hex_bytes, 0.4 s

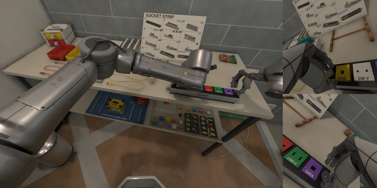R 495 450 435, 0 100 -1, 15 0 99, 39, tips 13 16 135, 25 70 135, 7 72 135, -11 43 72. L 190 450 477, -1 100 0, 27 1 -96, 30, tips 16 -32 134, 26 -78 136, 6 -80 137, -11 -43 72. Base. Camera 1369, 0 75 66, 100 0 0

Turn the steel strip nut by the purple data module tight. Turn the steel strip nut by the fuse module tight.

7166487FC800800800C3280B81F8017FC81180680080080080080080070063E803800800800BD07FF80F8018008008008008008008008008007FF800805
